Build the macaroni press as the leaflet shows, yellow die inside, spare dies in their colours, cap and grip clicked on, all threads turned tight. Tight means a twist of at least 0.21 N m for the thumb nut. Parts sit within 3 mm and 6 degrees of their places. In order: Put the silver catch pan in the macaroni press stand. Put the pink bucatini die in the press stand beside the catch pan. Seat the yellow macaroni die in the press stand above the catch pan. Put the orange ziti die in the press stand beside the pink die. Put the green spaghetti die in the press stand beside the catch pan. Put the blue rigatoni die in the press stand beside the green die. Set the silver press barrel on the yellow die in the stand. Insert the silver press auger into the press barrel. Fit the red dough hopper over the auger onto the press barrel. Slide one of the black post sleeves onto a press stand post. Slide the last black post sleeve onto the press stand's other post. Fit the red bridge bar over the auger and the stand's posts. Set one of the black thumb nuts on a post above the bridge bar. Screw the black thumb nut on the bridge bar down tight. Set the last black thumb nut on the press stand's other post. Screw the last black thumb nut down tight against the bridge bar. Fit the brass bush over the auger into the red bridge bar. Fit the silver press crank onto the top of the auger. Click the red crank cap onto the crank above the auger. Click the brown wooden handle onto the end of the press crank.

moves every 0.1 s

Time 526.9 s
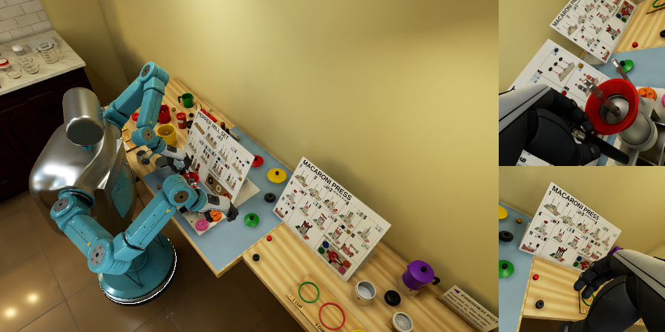C548 R476719388500600500598500517044t515517624i524576625m506576625e401709350 L427749467501600499402501483016t516469625i524437625m507438625e403679534

Li500492500
Lt499503500i499493500
Li499495500
L500495500
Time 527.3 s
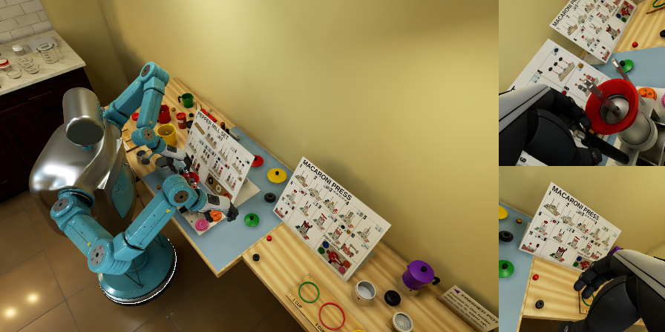C548 R476719388500600500598500517044t515517624i524576625m506576625e401709350 L427749467501600499402501483028t515473625i523429625m507433625e403679534

L500486500
L500477500t500501499i500501500m500498500
L500472500i501504500
L502474504500502500500t500501500
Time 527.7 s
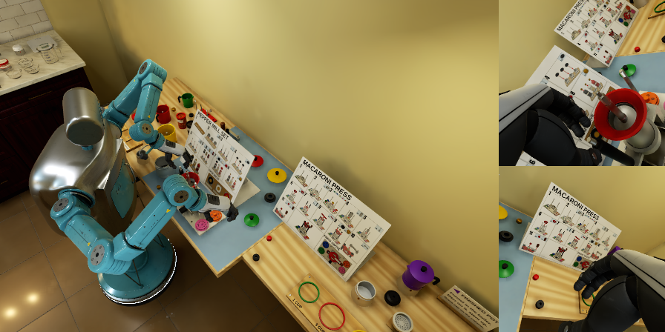C548 R476719388500600500598500518044t515517624i524576625m506576625e401709350 L427741467501600499402501483029t515474624i523429625m507432625e400677535

L506479511500505500500
L511482521500509500500e490503532
L517482532500514500500
L520481541501518500500
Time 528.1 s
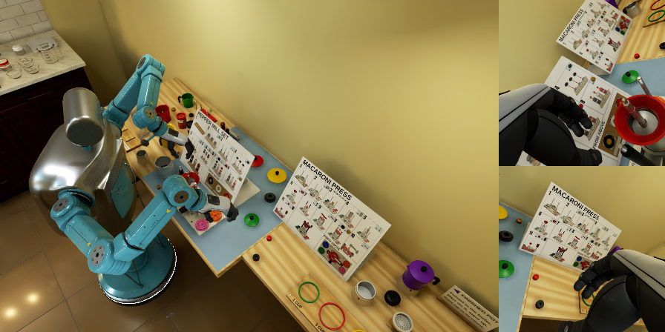C548 R476719388500600500598500518044t515517624i524576625m506576625e401709350 L432733475501600498400501495029t515475625i524431625m507431625e396678548

L522482544501519500500
L523484545500520500500
L523486545500520500500
L523489545501520500500e485526533
